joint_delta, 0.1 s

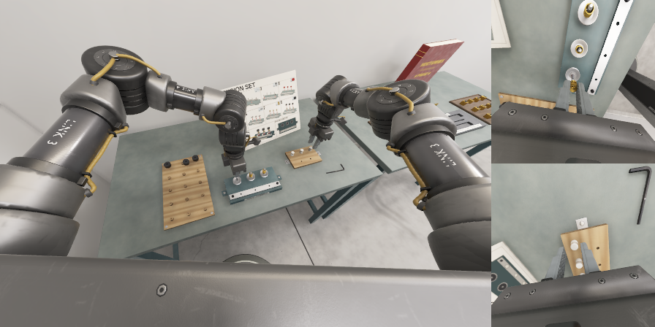R joints 89 14 -128 40 -62 27 14, 677 -308 57, 0 0 -100, -94 -33 0, 29. L joints 96 6 -111 100 -69 2 113, 472 48 101, 0 0 -100, -95 -33 0, 13. Torso joints 808. Base. Camera 123 1 644, 59 2 -81, 3 -100 0

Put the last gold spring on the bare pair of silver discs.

R500501501502500499500500 L493499497497503494497487 B500500500
